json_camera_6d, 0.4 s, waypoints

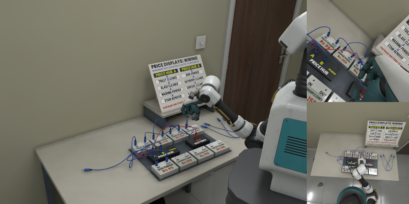R 181 85 1429, 3 93 36, -64 -26 72, 12, tips 18 28 106, 18 66 108, 7 43 74, -10 40 66, -21 39 60. Base. Camera 899, 2 -91 -42
{"arm": {"position": [0.181, 0.085, 1.429], "rotation": [-0.769, 0.253, -0.587, -0.639, -0.261, 0.724], "gripper": 0.012, "thumb": [0.018, 0.028, 0.106], "index": [0.018, 0.066, 0.108], "middle": [0.007, 0.043, 0.074], "ring": [-0.010, 0.040, 0.066], "little": [-0.021, 0.039, 0.060]}, "base": [0.000, 0.000, 0.000]}

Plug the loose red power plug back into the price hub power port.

{"arm": {"position": [0.053, 0.117, 1.486], "rotation": [-0.389, 0.371, -0.843, -0.921, -0.145, 0.361], "gripper": 0.012, "thumb": [0.018, 0.027, 0.106], "index": [0.018, 0.066, 0.108], "middle": [0.007, 0.044, 0.073], "ring": [-0.010, 0.040, 0.066], "little": [-0.021, 0.039, 0.059]}, "base": [0.000, 0.000, 0.000]}
